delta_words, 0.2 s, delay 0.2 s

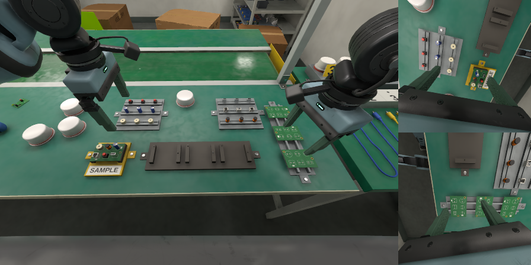R 245 299 204, 0 100 1, -26 -1 96, 74. L -208 270 270, 1 100 1, 1 1 -100, 110. Base. Head 0 54. Camera 399, 0 81 58, 100 0 0

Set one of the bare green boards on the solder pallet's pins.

R right 36 down 44 near 11 cw 14 L right 0 B500500500
